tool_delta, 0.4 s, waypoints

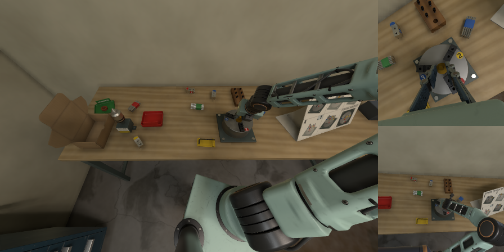R 287 559 426, 12 90 41, 96 0 -29, 28. Base. Camera 1516, 0 84 55, 100 0 0

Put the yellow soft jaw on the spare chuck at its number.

R507473452500497493515
